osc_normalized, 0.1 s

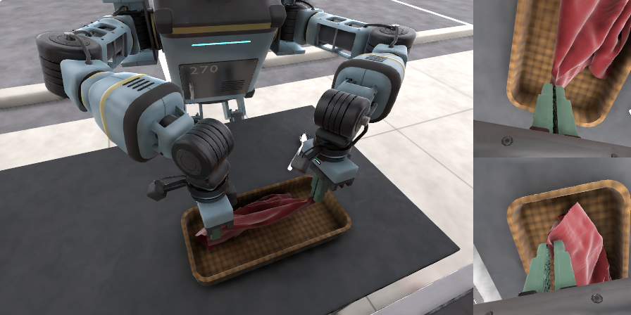R 649 -107 103, 12 1 -99, -98 -15 -12, 7. L 613 137 106, 13 1 -99, -98 -15 -13, 2. Base. Camera 879 -122 552, -67 17 -72, 22 97 2

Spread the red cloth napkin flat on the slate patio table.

[0.001, -0.003, 0.071, 0.005, -0.037, -0.002, 0.91, 0.014, 0.000, 0.068, 0.015, -0.024, 0.000, 1.00, 0.000, 0.000, 0.000]
